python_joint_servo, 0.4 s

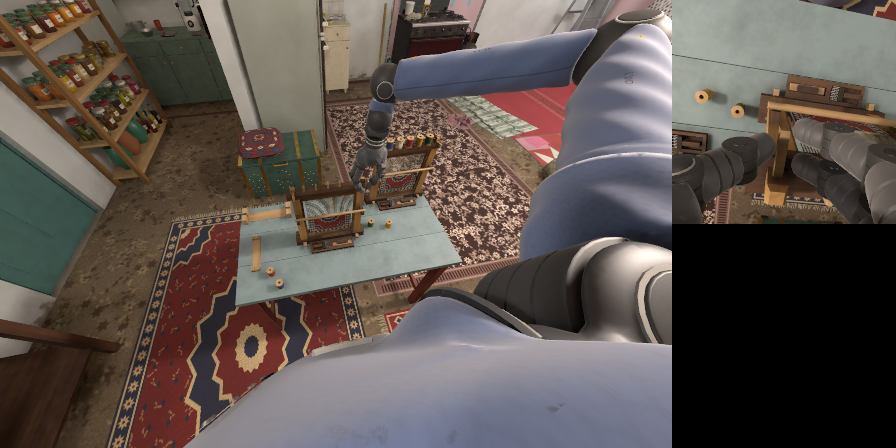R joints 103 61 -115 114 -73 3 58, 663 -392 382, 0 7 -100, 11 99 7, 13, tips 0 -18 177, 15 17 178, -15 18 179. Torso joints 908. Base. Head -23 53. Camera 124 -38 995, 54 -23 -81, -40 -92 0
arm.servo_j([1.804, 1.057, -1.998, 1.987, -1.270, 0.053, 1.021])
arm.gripper.move(0.013)
arm.move_thumb(0.000, -0.018, 0.177)
arm.move_index(0.015, 0.017, 0.178)
arm.move_middle(-0.015, 0.018, 0.179)
torso.move(0.908)
base.move(0.000, 0.000, 0.000)
head.move(-0.407, 0.933)

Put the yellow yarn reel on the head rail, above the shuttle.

arm.servo_j([1.804, 1.073, -2.009, 2.068, -1.259, 0.016, 1.089])
arm.move_index(0.015, 0.016, 0.178)
arm.move_middle(-0.015, 0.017, 0.179)
torso.move(0.909)
head.move(-0.405, 0.933)
